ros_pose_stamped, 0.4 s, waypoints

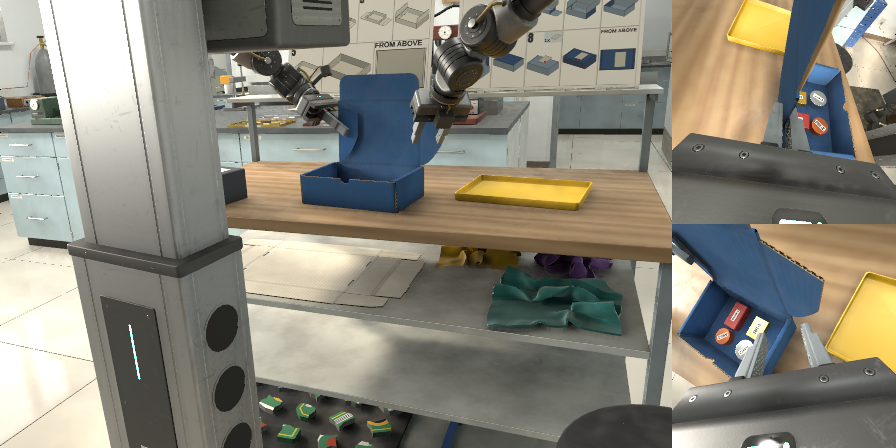R 544 -127 145, 47 48 -74, 65 -76 -8, 45. L 595 108 149, -6 -82 -56, -100 4 4, 6. Base. Camera -595 -582 331, 81 50 -29, 51 -86 -5
right_pose: {position: {x: 0.5441, y: -0.1269, z: 0.1454}, orientation: {x: -0.879, y: -0.309, z: -0.326, w: 0.160}}
right_gripper: {position: 0.0449}
left_pose: {position: {x: 0.5950, y: 0.1084, z: 0.1494}, orientation: {x: 0.620, y: -0.630, z: 0.309, w: 0.351}}
left_gripper: {position: 0.0062}
base: {forward: 0.0000, left: 0.0000, turn_left: 0.000}

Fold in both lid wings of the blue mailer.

right_pose: {position: {x: 0.6184, y: -0.1973, z: 0.1668}, orientation: {x: -0.757, y: -0.467, z: -0.387, w: 0.245}}
left_pose: {position: {x: 0.5950, y: 0.1085, z: 0.1488}, orientation: {x: 0.620, y: -0.631, z: 0.309, w: 0.349}}
left_gripper: {position: 0.0000}
